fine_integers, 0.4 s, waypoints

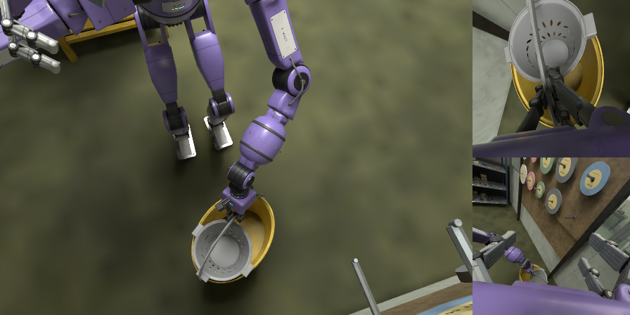R 398 -197 1379, 62 72 -32, 78 -61 13, 128. L 598 6 522, 32 -16 -93, -82 -54 -19, 0. Camera 874 -90 1872, -35 12 -93, 31 95 0
39783,-19726,137882,-19868,-10884,-15187,12791,59793,641,52183,-26821,14995,-5765,0

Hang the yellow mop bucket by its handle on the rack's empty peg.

39669,-19708,137939,-19866,-10889,-15197,12796,65204,4623,66294,-25266,16685,-5905,0
